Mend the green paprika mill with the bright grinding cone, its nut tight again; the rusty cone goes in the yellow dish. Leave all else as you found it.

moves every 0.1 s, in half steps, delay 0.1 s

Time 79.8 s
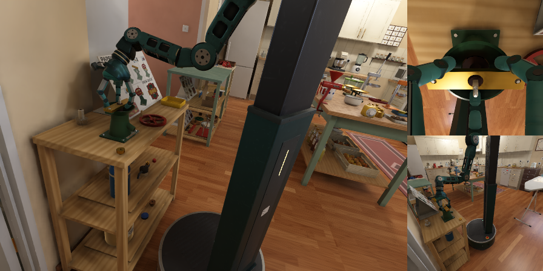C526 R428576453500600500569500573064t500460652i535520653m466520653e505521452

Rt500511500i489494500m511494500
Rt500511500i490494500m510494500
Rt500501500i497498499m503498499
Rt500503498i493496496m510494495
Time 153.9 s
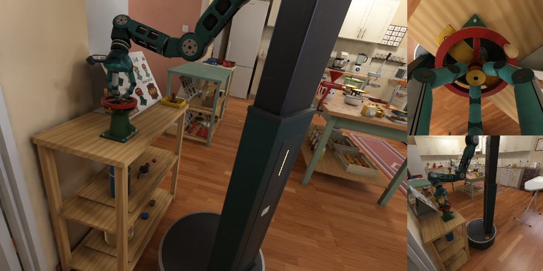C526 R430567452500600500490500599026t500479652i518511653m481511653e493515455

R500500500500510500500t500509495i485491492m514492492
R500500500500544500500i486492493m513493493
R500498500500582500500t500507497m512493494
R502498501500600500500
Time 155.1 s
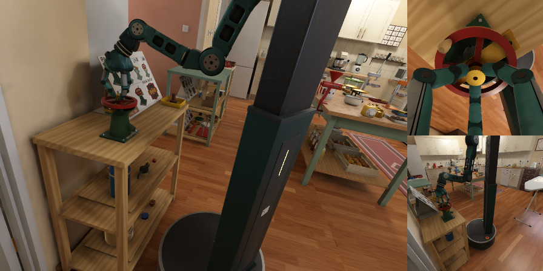C526 R430567452500600499599500512023t500480651i518510652m483510652e512524448

R501500498501492498500t500498500i501501500m498501500
R503500499501456498500t500498500i501501500m498501500
R502500501500418500500t500497500i502501500m497502500
R499500502500398500500i502501499
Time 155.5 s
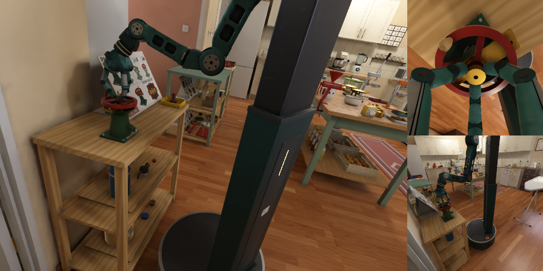C526 R431567452501600500597499525028t500478651i520511653m481511652e512523449

R499500502500394500500
R499500502500396500500t500498500i502501500m498501500
R499500502500396500500t500500501i498499500m501499500
R497500501498396499500t500502501m503498500
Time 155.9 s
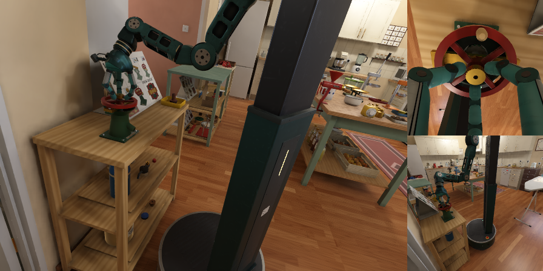C526 R431567452500600501544499590034t500475651i522513652m478513652e501519454

R497498501498404499500t500503501i497498501
R500498500498442499500t500504500i497498500m503498500
Rt500501500i499500500m500500501
Rt500504498i495497497m505497498
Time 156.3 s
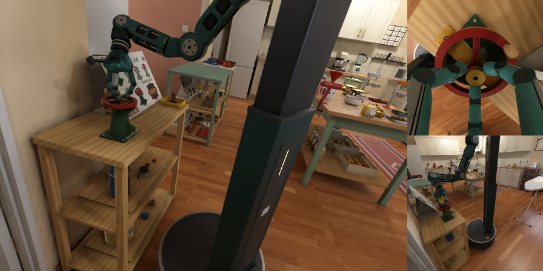C526 R431567452500600500491500600027t500478652i519511653m481511652e493515455

R500500500500508500500t500508496i489494494m512493494
R500500500500544500500t500509496i487493493m513493493
R500500500502582501500i488493494
R500498500500600500500
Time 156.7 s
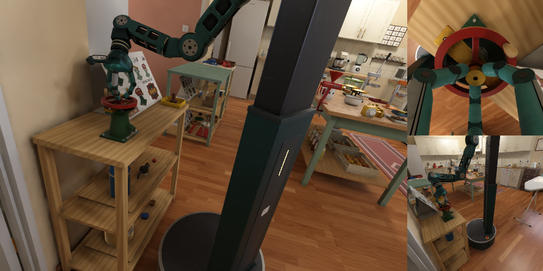C526 R430568452500600500504500600023t500481651i517510651m483510651e495516455

R502498501500604500500t500509496i487493493m513493493
R502498501500604500500t500510495i485492492m515492492
R503498499502604501500t500512494i484490491m516491491
R503498499502604501500
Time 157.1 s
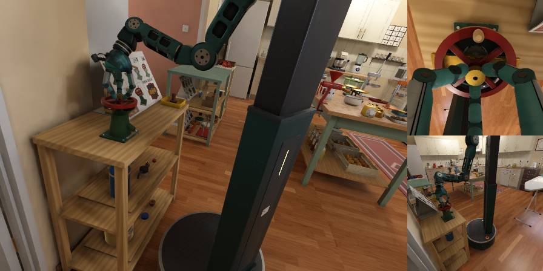C526 R430568452501600500571499570022t500481651i517510651m483510651e506521452

R501498498502596501500t500512495
R501498498501560503500
R501498498501522503500
hold
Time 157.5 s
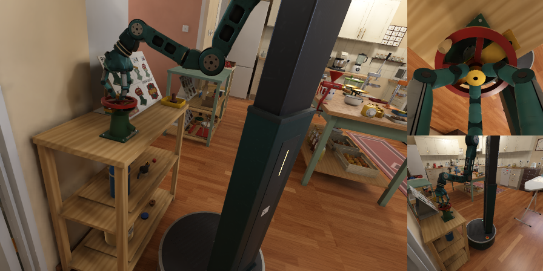C526 R430568452500600499599500512022t500481651i517510651m483510651e512524448

hold
R501498498501500498500t500509496i487493494m512493494
Rt500503499i496497498m504498498
Rt500499500i501500500m499500500
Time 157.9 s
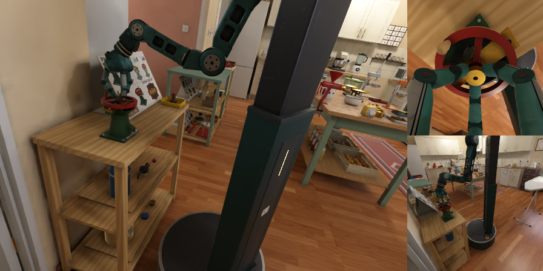C526 R430568452500600500599500511022t500481651i517510651m483510651e512524448

R503498499500492500500t500499500m499501500
R503500499500456500500t500498500i501501500m499501500
R502500501501418498500t500498500i501501500m498501500
R499500502500400500500t500497499i502501499m497502500
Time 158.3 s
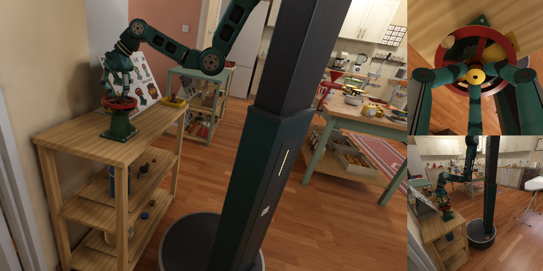C526 R431567452500600500594500533027t500478652i519511652m482511651e512523449

R499500502498396499500
R499500502500396500500
R497500501500396500500t500500501i500500501m501500501
R498500499498396499500t500501502i499499502m502499501
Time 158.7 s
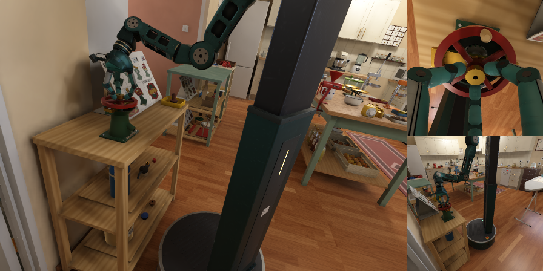C526 R431568452500600501545499589032t500476651i521512651m479512651e504520453

R500498500498404499500
R499498502498440499500t500504500i497498500m504498500
Rt500501500i498499500m501499500
Rt500505498i493496497m506496497
